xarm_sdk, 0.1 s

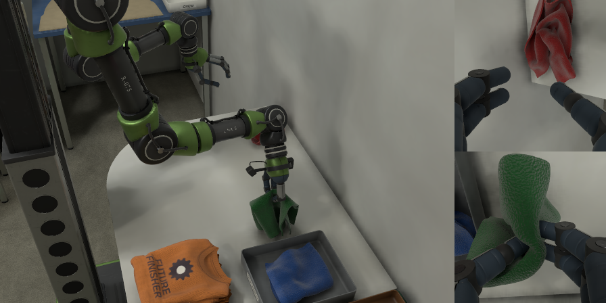R 492 -203 133, 0 -1 -100, 0 100 -1, 3, tips 0 -8 142, 12 12 145, -12 11 145. L 488 306 224, 72 -20 -67, -65 17 -74, 39, tips 0 28 146, 12 -27 147, -12 -28 147. Base. Camera 61 -1103 1152, 23 72 -65, 95 -30 0
right.set_servo_cartesian([491.9, -203.2, 133.2, -179.4, 0.1, -179.8])
right.set_gripper_position(19)
right.move_thumb(0.0, -8.3, 141.7)
right.move_index(11.5, 12.1, 145.1)
right.move_middle(-11.5, 11.0, 144.9)
left.set_servo_cartesian([488.4, 306.2, 223.6, -132.0, -0.4, -105.0])
left.set_gripper_position(262)
left.move_thumb(0.0, 28.4, 146.1)
left.move_index(11.5, -27.3, 147.0)
left.move_middle(-11.5, -27.7, 146.6)
base.move(0.0, 0.0, 0.0)

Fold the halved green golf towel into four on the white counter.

right.set_servo_cartesian([491.5, -203.1, 134.1, -176.0, 1.9, -179.5])
right.set_gripper_position(1)
right.move_thumb(0.0, 13.8, 128.5)
right.move_index(11.5, -8.4, 135.4)
right.move_middle(-11.5, -9.0, 135.0)
left.set_servo_cartesian([488.5, 306.1, 223.6, -132.0, -0.4, -104.9])
left.move_thumb(0.0, 28.5, 146.0)
left.move_index(11.5, -27.0, 146.9)
left.move_middle(-11.5, -27.2, 146.5)
